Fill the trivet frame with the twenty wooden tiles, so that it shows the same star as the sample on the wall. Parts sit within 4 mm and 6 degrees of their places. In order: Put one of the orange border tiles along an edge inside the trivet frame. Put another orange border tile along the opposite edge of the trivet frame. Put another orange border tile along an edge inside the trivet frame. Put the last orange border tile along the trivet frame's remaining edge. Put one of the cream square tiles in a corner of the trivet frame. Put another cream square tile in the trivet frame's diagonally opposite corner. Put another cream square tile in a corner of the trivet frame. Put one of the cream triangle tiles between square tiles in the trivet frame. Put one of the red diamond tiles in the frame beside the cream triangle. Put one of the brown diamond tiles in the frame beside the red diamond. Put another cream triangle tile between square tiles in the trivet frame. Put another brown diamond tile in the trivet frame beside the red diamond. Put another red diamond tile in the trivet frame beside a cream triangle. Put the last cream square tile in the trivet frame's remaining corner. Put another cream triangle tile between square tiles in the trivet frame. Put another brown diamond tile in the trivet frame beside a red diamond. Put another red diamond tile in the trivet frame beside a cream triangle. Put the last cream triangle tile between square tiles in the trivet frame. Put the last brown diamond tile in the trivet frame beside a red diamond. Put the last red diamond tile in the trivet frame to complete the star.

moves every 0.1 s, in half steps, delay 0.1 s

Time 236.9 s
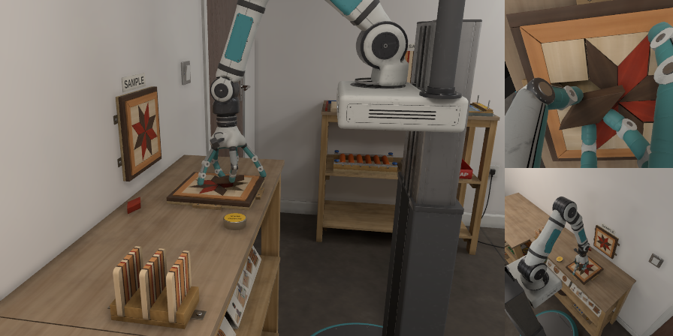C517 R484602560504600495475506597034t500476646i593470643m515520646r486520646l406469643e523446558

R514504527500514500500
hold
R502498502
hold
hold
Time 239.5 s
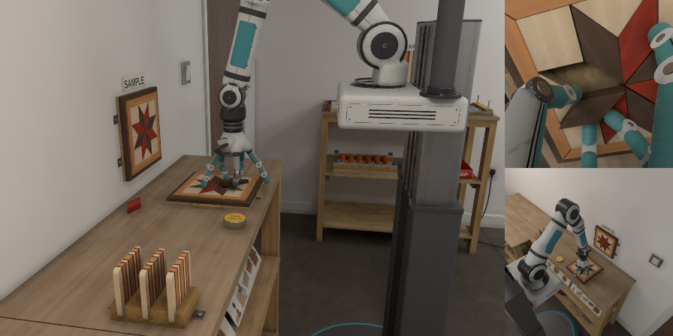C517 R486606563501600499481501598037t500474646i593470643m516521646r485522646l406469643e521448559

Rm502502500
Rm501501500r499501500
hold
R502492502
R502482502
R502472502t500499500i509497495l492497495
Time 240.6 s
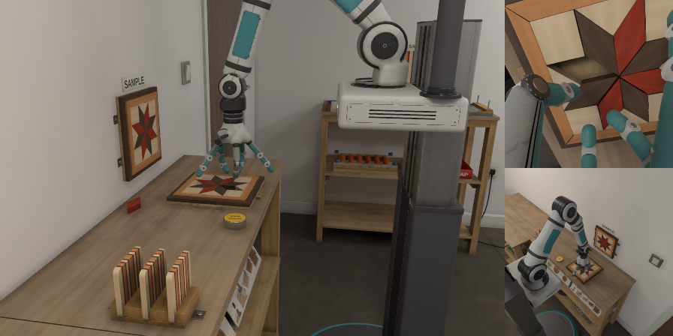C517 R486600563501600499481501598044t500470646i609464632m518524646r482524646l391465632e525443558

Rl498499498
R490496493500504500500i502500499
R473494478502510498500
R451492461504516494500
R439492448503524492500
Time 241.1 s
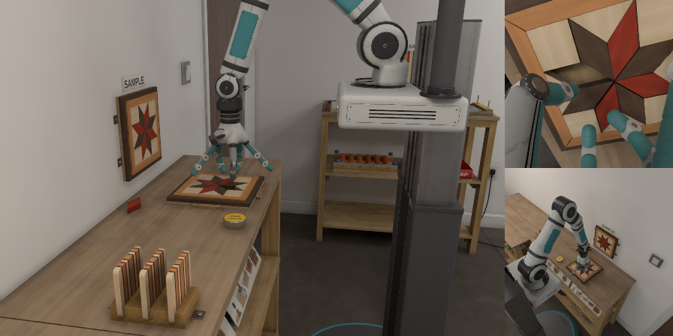C517 R483599561501600500484500599045t500470646i613464629m518525646r482525646l388464630e524444557

R430492440503530492500
R428494441503534490500
R428498442503536488500
R430502442501536488500
R428506442501536488500
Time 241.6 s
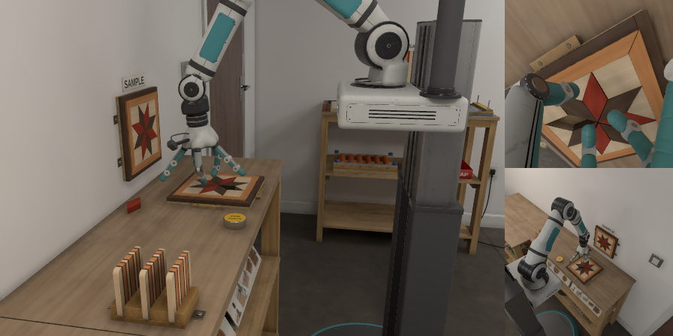C517 R462598544513599502516496599045t500470646i613464629m518525646r482525646l388463630e514456545

R426508443501534490500
R430510442499530490500
R439512448497526492500
R449510459498520494500
R462508470500514496500
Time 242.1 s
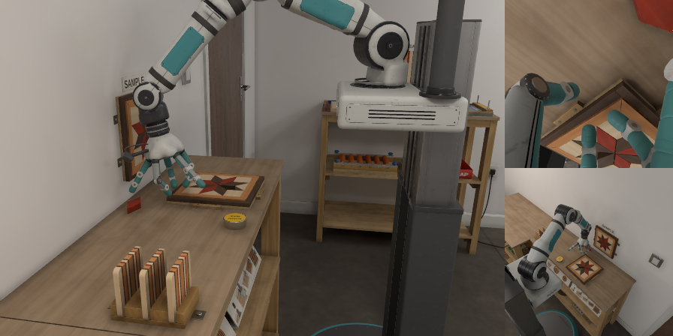C517 R445601529522597498540493591045t500470646i613464629m518525646r482525646l388463630e506470540

R479504483
hold
R502496502498500502500
hold
R502500502
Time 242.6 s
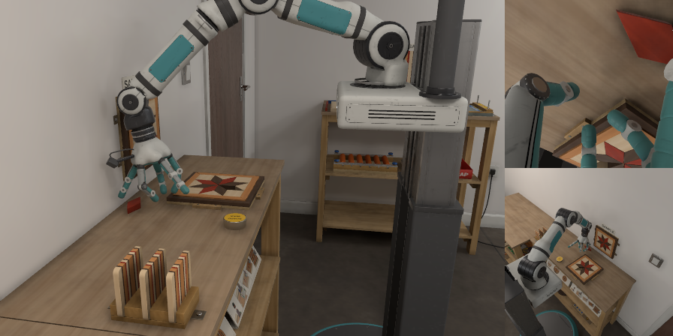C517 R440603525524597496546492588045t500470646i613464629m518525646r482525646l388463630e503477539

R502510500
R504520500
R504522500
R504516502500502500500
R510508501
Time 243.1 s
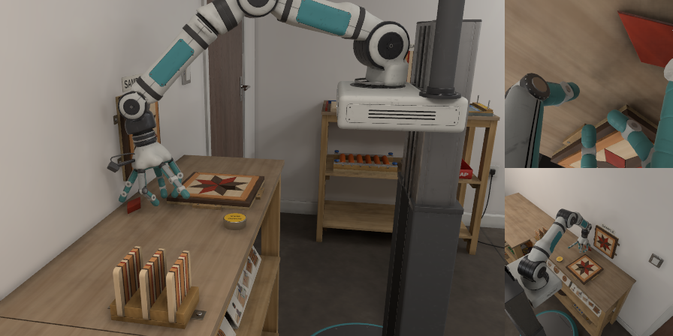C517 R440607525524597496546493588045t500470646i613464629m518525646r482525646l388463630e502480538

R518500503
R526496502
R532498502
R538498502
R540498501
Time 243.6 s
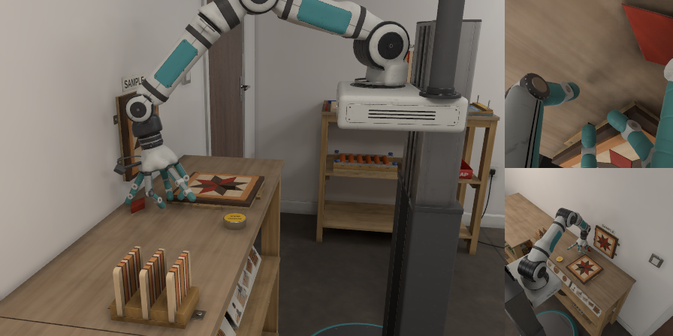C517 R445608525524597496547493588045t500470646i613464629m518525646r482525646l388463630e503476538

R538498504
R532498504
R520496503
R508494501
R500486502
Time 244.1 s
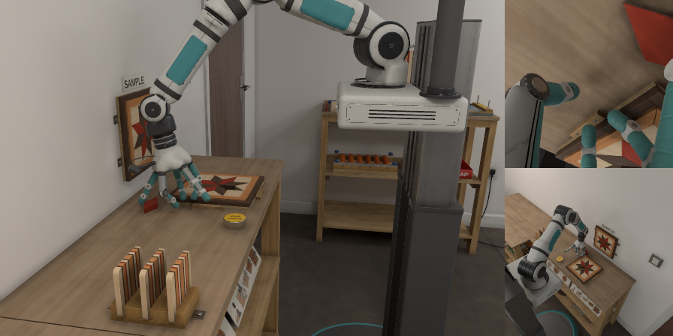C517 R453607525524597495547493588045t500470646i613464629m518525646r482525646l388463630e506470538

R498476502
R498470502
R500470502
R502480502
hold
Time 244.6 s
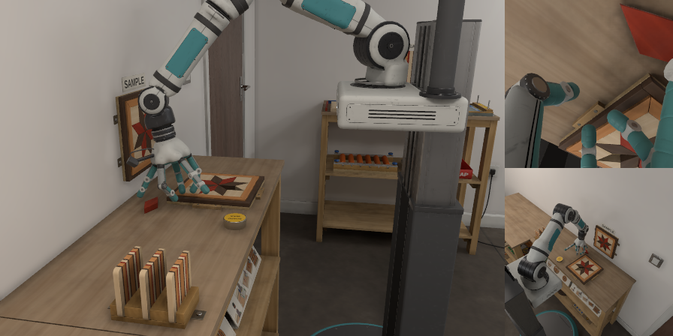C517 R452601525524597496547493588045t500470646i613464629m518525646r482525646l388463630e508467539

hold
R492498503500484502500
R484496505500468504500
R478496505501450508500
R474498506499434510500
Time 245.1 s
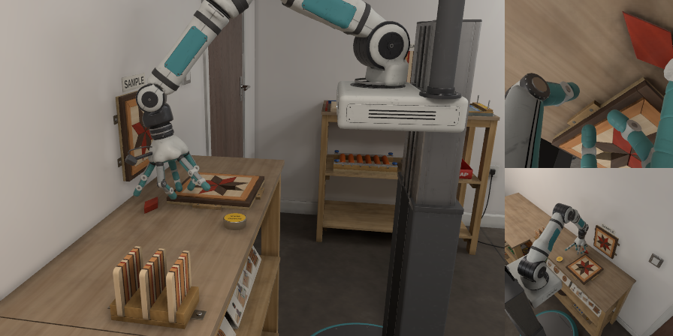C517 R450601526522597499532493594045t500470646i613464629m518525646r482525646l388463630e507467537

R470500508497420510500
R470502508497412512500
R473502510495408512500
R473502510493408510500
R471504510491408509500
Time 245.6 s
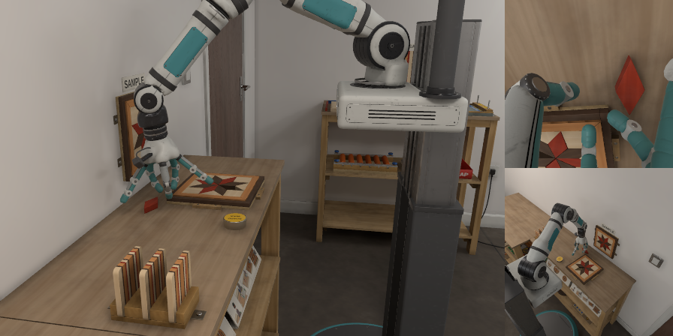C517 R442602527510599508464496593045t500470646i613464629m518525646r482525646l388463630e508468536

R469504510488410507500
R471504510490420505500
R475506510492432503500
R478506507492450501500
R482504507494464500500
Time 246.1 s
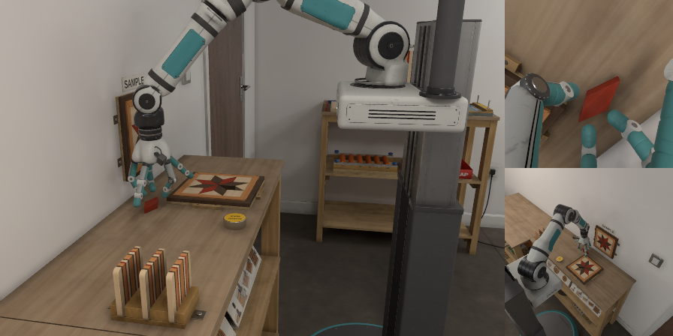C517 R432604530500600502407499537045t500470646i613464629m518525646r482525646l388463630e505471539

R492502505498480500500
R500498502
hold
hold
R500512504498494502500
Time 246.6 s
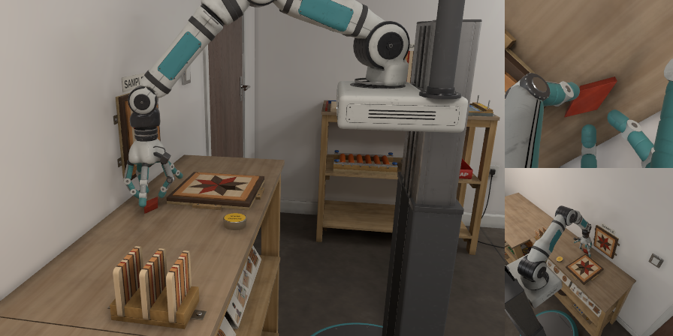C517 R430604530500600500403500525045t500470646i613464629m518525646r482525646l388463630e505472540

R498526506498490502500
R500528506500492500500
R502522502
R502514502
R502508502
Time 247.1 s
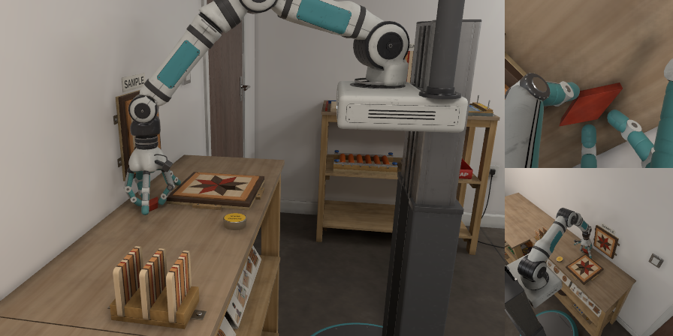C517 R430611531500600500402500520045t500470646i613464629m518525646r482525646l388463630e503477540

hold
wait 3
Rm499499500r501499500
Rt500503500m497497500r503496500
hold
Rt500503501m497497500r503496500
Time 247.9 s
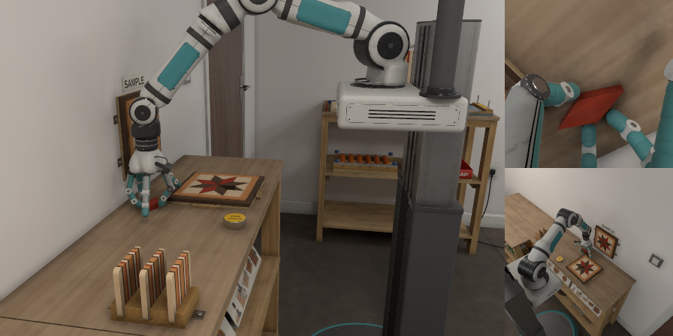C517 R430611531500600500402500520041t500471646i613464629m517523646r484523647l388463630e503477540

Rt500503501m497496500r503496500
Rt500504500
Rt500501500m500499500r500499500
Rt500504498i497500502m499498499r502497498l501500501
R504494502t500505497i494502505m498497498r503496497l504501504
R504478502t500506498i494502505m497496498r504495498l506502506
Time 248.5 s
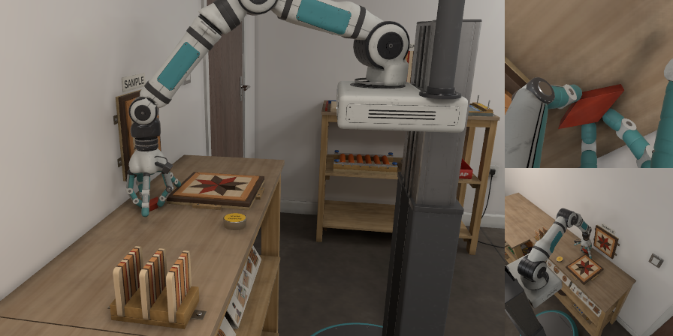C517 R430611531500600500402500520034t500474647i611464630m514520646r486520647l388464630e503477540

R508460503500498500500t500506498i494502505l507503506
R531444514500488500500i494502505r503495498l506502505
R556438524498474500500i494502505
R582450535498456500500i494502504l501500501
R603470543498438500500i494502504
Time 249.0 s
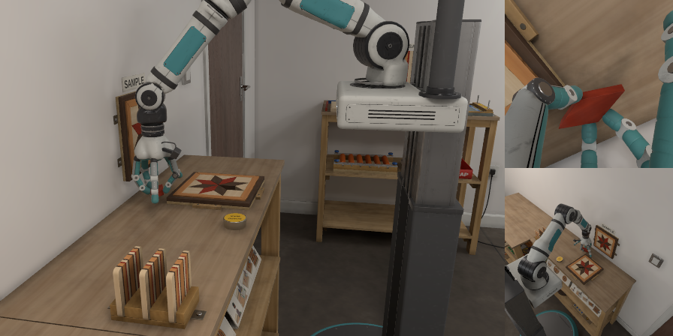C517 R438599534499600499400499506033t500475647i603467638m514520646r487519647l397467638e511461543

R611488547498426498500
R613498549498422498500i495501503
R613506549498420498500
R609512547498424496500
R597518540498438496500i497501501
